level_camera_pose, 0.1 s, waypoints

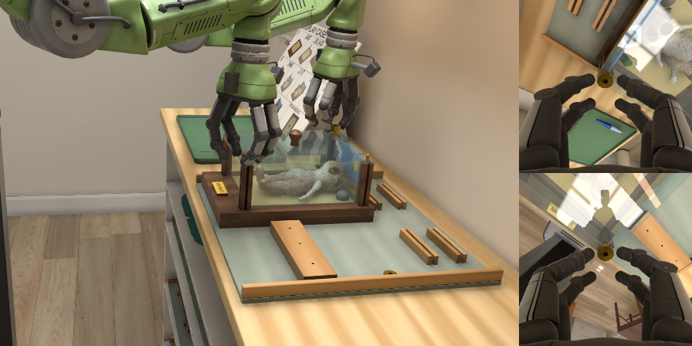R -8 316 959, -3 100 -5, 82 0 -57, 27, tips 18 -21 146, 18 22 147, -18 21 146, -18 -21 147. L 159 315 1195, -4 100 4, -69 0 -72, 27, tips 18 22 147, 18 -21 147, -18 -21 146, -18 21 147. Base. Camera 455, 2 34 94, 100 -7 0
R498579490497600495582500443027t500500500i500500500m500500500r500500500 L540579549496600504431500428027t500500500i500500500m500500500r500500500 B500500500

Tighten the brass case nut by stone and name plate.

Ri500501499m500499499r500501500 L540579549496600504430500429027i500500499r500499500
